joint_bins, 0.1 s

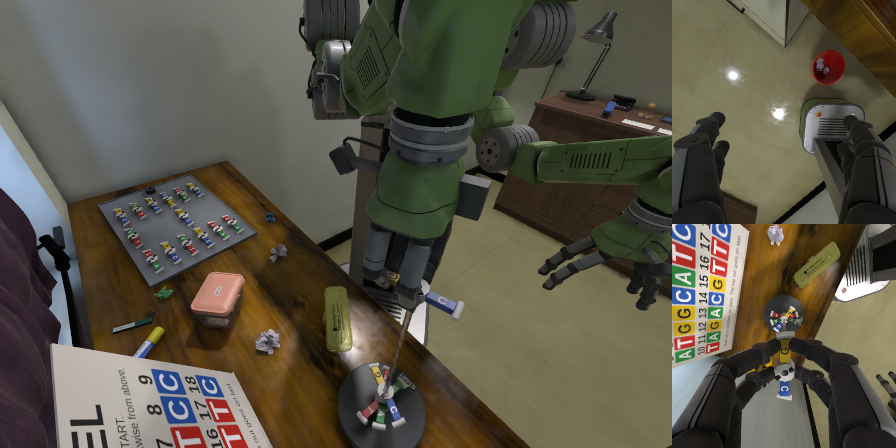R joints -24 47 55 17 113 159 -27, 603 45 325, 2 5 -100, -95 30 0, 5, tips 18 -9 145, 18 12 145, -18 18 145, -18 -17 145. L joints 35 -38 90 67 105 165 160, 358 390 156, 0 0 -100, 0 -100 0, 126, tips 18 74 147, 18 -74 147, -18 -74 147, -18 74 147. Torso joints 678. Base. Camera 840 27 579, -76 -19 -63, -27 96 3

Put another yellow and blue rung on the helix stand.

128 127 126 130 129 127 129 0 128 128 128 128 128 128 128 128 128 128 128 128 128 128 128 128 128 128 128 255 128 128 128 128 128 128 128 128 128 128 128 128 128 128 128 128
